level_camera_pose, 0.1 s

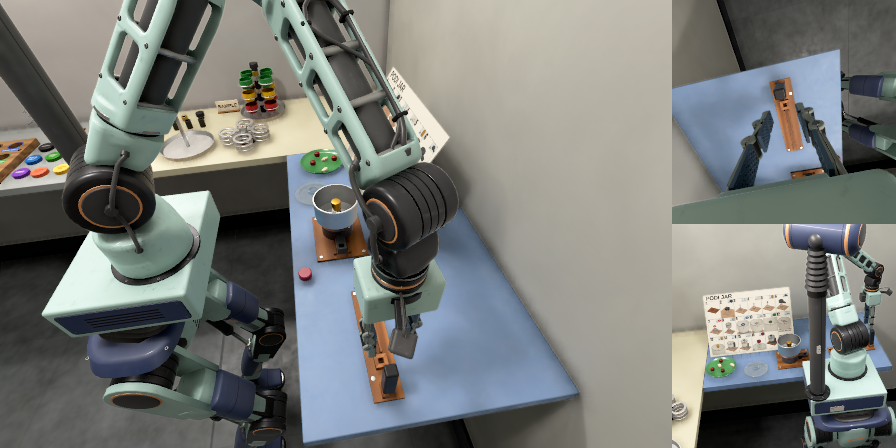R 56 480 224, 0 100 0, -98 0 -19, 42. Base. Camera 1435, -4 70 71, 100 5 0
R514620306500600500402500481042 B500500500

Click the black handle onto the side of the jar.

R515623301500600500401500487042
